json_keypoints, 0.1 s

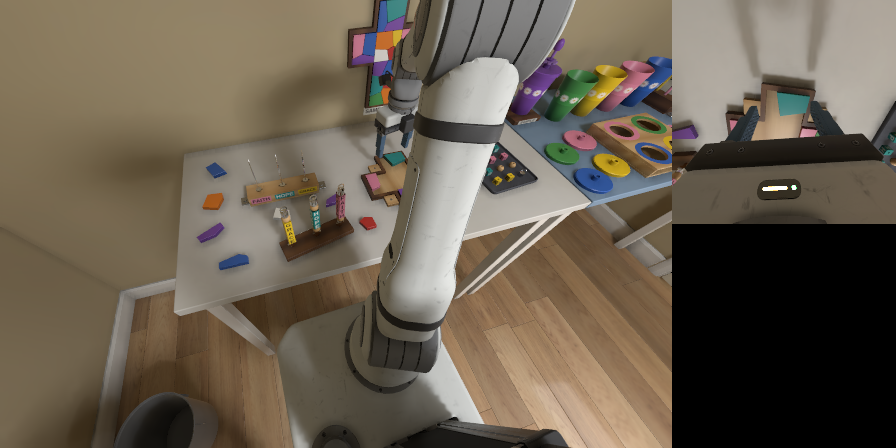R 504 -201 53, 1 0 -100, 19 -98 0, 75. Camera -7 127 527, 54 -18 -82, -31 -95 0
{"arm": {"points": [503.2, -200.5, 172.9, 494.9, -154.1, 52.8, 512.7, -247.4, 53.1]}}

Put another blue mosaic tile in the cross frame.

{"arm": {"points": [488.7, -155.1, 197.8, 481.0, -106.9, 77.9, 497.1, -202.8, 77.7]}}
